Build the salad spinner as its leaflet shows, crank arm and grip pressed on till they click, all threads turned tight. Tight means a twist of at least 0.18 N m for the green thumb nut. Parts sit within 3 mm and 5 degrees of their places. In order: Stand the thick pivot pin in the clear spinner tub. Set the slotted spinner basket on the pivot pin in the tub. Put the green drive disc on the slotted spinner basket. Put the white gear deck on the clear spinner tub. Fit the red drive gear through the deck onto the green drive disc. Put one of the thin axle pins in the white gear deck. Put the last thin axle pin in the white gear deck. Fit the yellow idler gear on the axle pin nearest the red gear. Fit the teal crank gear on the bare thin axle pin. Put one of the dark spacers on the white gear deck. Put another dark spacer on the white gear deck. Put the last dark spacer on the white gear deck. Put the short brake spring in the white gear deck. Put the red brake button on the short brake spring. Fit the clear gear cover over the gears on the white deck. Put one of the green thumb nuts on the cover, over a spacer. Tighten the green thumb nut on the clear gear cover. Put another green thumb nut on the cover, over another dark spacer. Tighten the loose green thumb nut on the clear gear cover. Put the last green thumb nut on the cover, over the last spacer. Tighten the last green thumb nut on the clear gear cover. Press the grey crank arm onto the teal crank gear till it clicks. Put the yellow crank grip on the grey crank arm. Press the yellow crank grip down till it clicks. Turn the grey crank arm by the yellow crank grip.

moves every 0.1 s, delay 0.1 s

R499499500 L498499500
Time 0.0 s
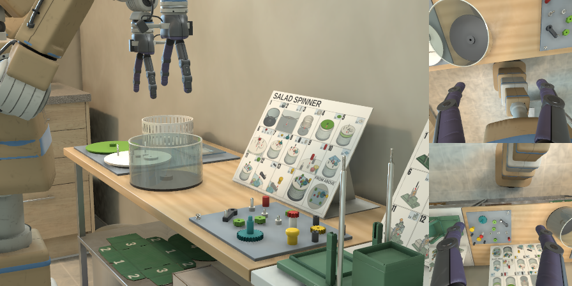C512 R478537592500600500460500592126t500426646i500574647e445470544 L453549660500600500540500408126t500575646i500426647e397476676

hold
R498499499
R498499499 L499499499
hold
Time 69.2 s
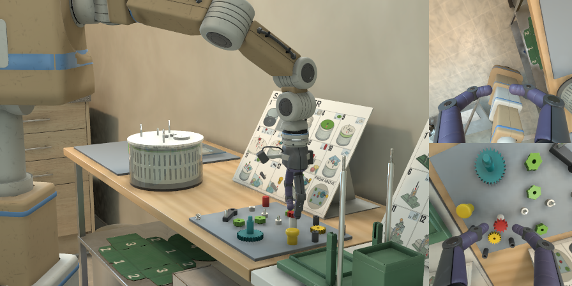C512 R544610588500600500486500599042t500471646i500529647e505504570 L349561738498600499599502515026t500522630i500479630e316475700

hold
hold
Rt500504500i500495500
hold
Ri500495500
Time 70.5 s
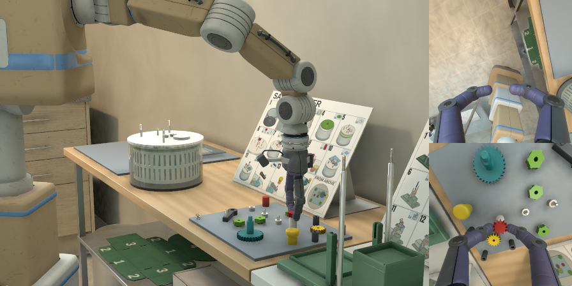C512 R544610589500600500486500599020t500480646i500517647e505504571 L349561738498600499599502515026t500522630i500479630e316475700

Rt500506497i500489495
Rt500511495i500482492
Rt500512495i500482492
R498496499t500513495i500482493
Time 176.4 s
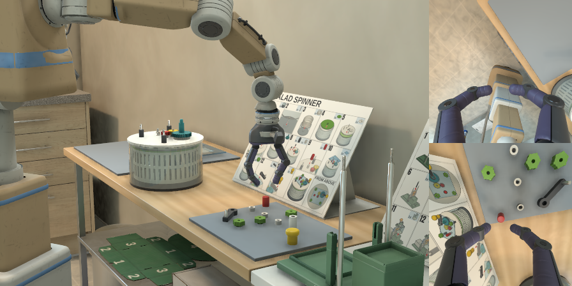C512 R532604636500600500404500474034t500475646i500525647e497500609 L371561764498600499599502488026t500522630i500479630e327475737

hold
hold
R498498500500501500500
R497497500
R497497500
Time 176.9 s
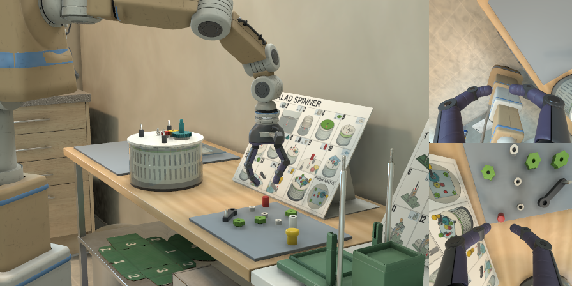C512 R532604636500600500403500474034t500475646i500525647e497500609 L371561764498600499599502488026t500522630i500479630e327475736

hold
hold
R499513499
R499526498
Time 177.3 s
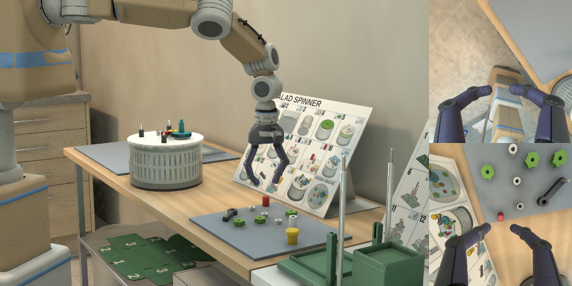C512 R532606637500600500403500474034t500475646i500525647e497501610 L371561764498600499599502488026t500522630i500479630e327475736

R498528498
R498520499
R498510500
hold
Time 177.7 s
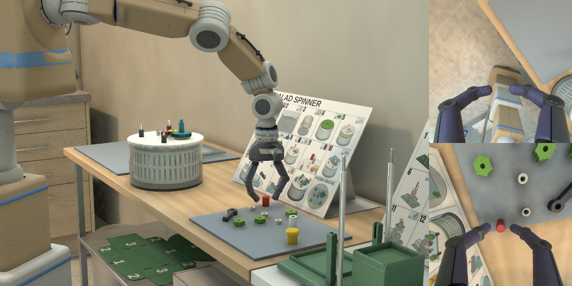C512 R532616636500600500403500474034t500475646i500525647e496507615 L371561764498600499599502488026t500522630i500479630e327475737

hold
Rt500504500i500495500
hold
Rt500504500i500495500
Rt500504500i500495500
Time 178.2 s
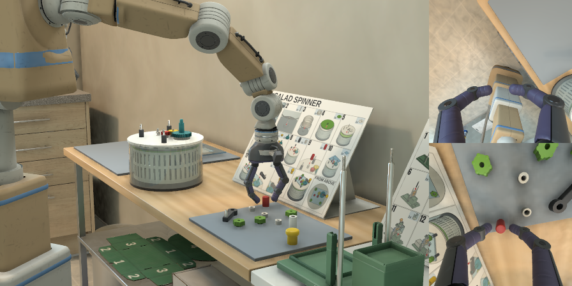C512 R532616636500600500403500474028t500477646i500522647e496507615 L371561764498600499599502488026t500522630i500479630e327475736

Rt500504500i500495500
Rt500504500i500495500
Rt500504500i500495500
Rt500504500i500495500
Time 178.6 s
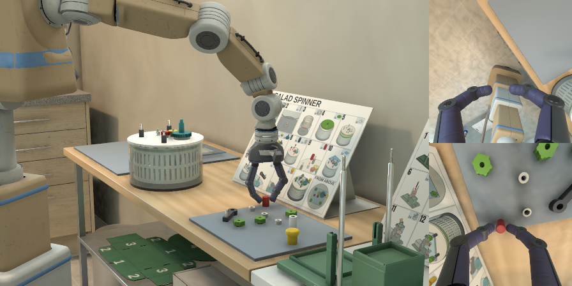C512 R532616636500600500403500474017t500482646i500516647e496507615 L371561764498600499599502488026t500522630i500479630e327475736

Rt500504500i500495500
Rt500502499i500495498
Rt500505498i500491496
Rt500506497i500489495
R498497499t500508497i500489496
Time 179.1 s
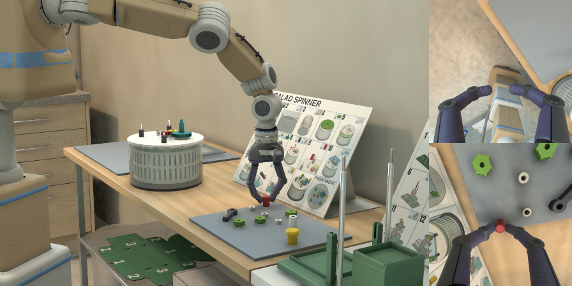C512 R532616636500600500403500474013t500484646i500514647e496507615 L371561764498600499599502488026t500522630i500479630e327475736

R498490499
R498483499
R498480499i500489496
R498481499
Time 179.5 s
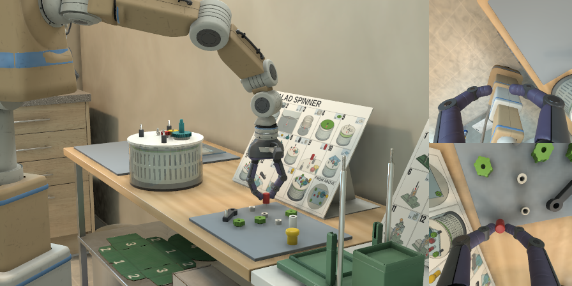C512 R532612636500600500403500474013t500484646i500514647e496504612 L371561764498600499599502488026t500522630i500479630e327475736

R498488500
Rt500508497
hold
hold
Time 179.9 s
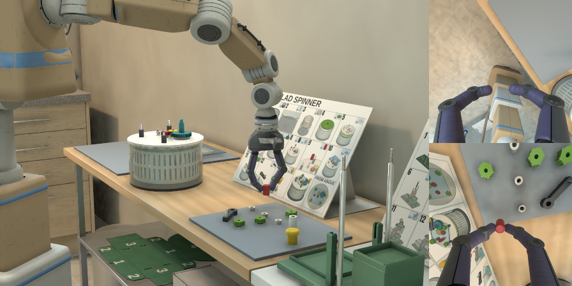C512 R532608636500600500403500474013t500484646i500514647e497502611 L371561764498600499599502488026t500522630i500479630e327475736

R490490510500496500500
R480481523500491500500
R471473535500487500500
R465468543500484501500
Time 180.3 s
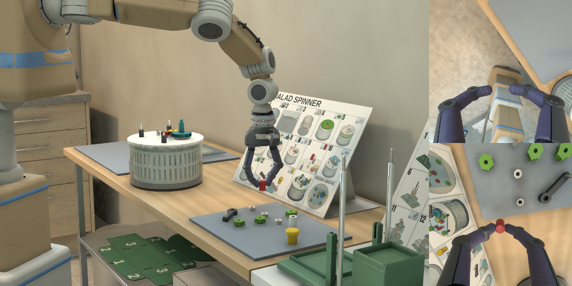C512 R527604643500600500406500466012t500484646i500514647e497498611 L371561764498600499599502488026t500522630i500479630e327475737

R462466547500483501500
R462467545499484501500e499484528
R461466545499483501500e497482533
R460466543500483501500
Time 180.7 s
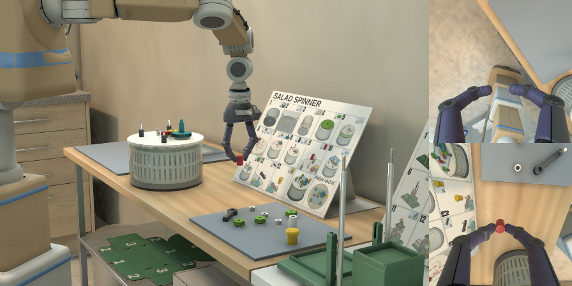C512 R512590662500600500417499445012t500484646i500514647e497491620 L371561764498600499599502488026t500522630i500479630e327475736

R458466542500484501500
R456466542500483501500
R456467540499483501500e487481541
R456467540499483501500e482477544
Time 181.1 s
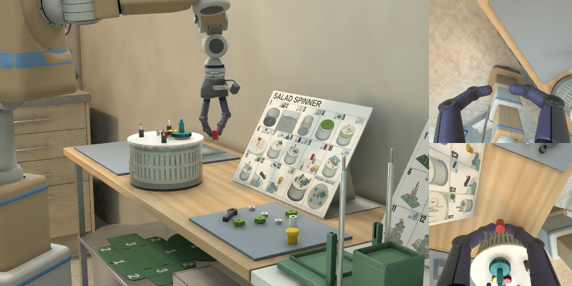C512 R495577680499600499433499426012t500484646i500514647e493484634 L371561764498600499599502488026t500522630i500479630e327475736

R453469541500483501500e478477544
R452476540500484502500e473480545
R450490539500484502500e469487546
R448503539500483501500e466498547
